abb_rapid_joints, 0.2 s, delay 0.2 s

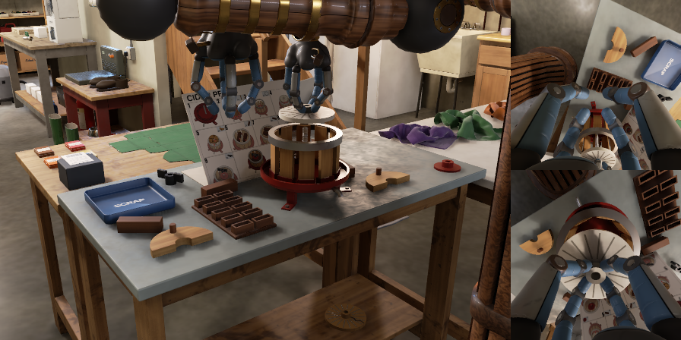R joints 27 93 -93 110 92 -87 68, 597 -4 257, 0 -1 -100, 97 25 0, 27, tips 0 -23 178, 23 0 177, 0 23 178, -24 0 178. L joints 75 94 -81 132 98 -94 -62, 494 339 330, 0 0 -100, 50 87 0, 41, tips 0 30 179, 30 0 179, 0 -30 179, -30 0 178. Torso joints 406. Camera -432 1005 605, 73 -58 -35, -63 -78 -1
T_ROB_R: MoveAbsJ [27.3,93.2,-92.6,110.1,91.6,-86.6,68.0], vmax, fine, tool0;
T_ROB_R: g_MoveTo 27.3;
T_ROB_R: Set_thumb [0.0,-23.4,177.9];
T_ROB_R: Set_index [23.2,0.0,177.4];
T_ROB_R: Set_middle [-0.3,23.4,177.9];
T_ROB_R: Set_ring [-23.7,-0.2,177.7];
T_ROB_L: MoveAbsJ [75.0,93.7,-80.9,132.3,98.5,-94.3,-61.9], vmax, fine, tool0;
T_ROB_L: g_MoveTo 40.5;
T_ROB_L: Set_thumb [0.0,30.1,178.7];
T_ROB_L: Set_index [30.0,0.1,178.6];
T_ROB_L: Set_middle [-0.4,-30.1,178.7];
T_ROB_L: Set_ring [-29.7,-0.3,178.5];
Set_torso [405.7];

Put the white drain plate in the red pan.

T_ROB_R: MoveAbsJ [26.2,92.1,-94.0,110.3,90.3,-85.3,69.3], vmax, fine, tool0;
T_ROB_R: g_MoveTo 12.8;
T_ROB_R: Set_thumb [0.0,-8.0,169.4];
T_ROB_R: Set_index [3.2,-0.8,166.4];
T_ROB_R: Set_middle [-0.2,0.9,164.9];
T_ROB_R: Set_ring [-2.1,-0.2,165.4];
T_ROB_L: MoveAbsJ [75.0,93.7,-80.8,132.3,98.6,-94.3,-61.8], vmax, fine, tool0;
T_ROB_L: g_MoveTo 40.1;
T_ROB_L: Set_thumb [0.0,30.0,178.1];
T_ROB_L: Set_index [29.9,0.2,178.6];
T_ROB_L: Set_middle [-0.3,-30.1,178.7];
T_ROB_L: Set_ring [-29.8,0.0,177.9];
Set_torso [404.3];
